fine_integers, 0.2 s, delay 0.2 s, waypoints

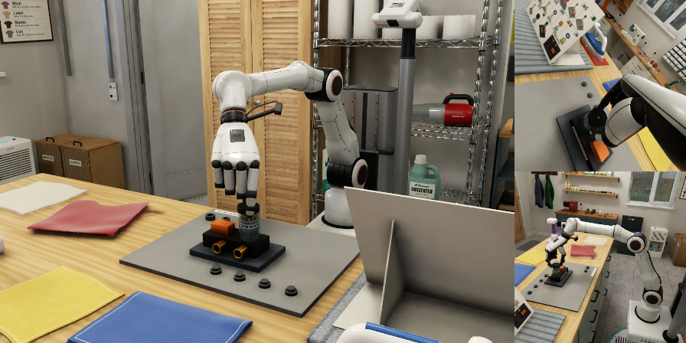R 717 -14 149, -2 1 -100, 84 55 -1, 26, tips 19 33 176, 22 99 178, 9 62 94, -14 58 84, -30 58 76. Base. Camera 1719 571 578, -84 -47 -29, -48 88 -2
71712,-1381,14891,-14836,-27469,-68,2551,1915,3338,17604,2201,9865,17774,914,6171,9375,-1387,5805,8374,-3048,5788,7557,0,0,0

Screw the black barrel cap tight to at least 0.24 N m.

71658,-1230,14895,-21445,-22913,-36,1164,2417,5390,17204,2369,7820,17271,915,6319,8997,-1437,5973,8015,-3044,5885,7261,39,-83,-1
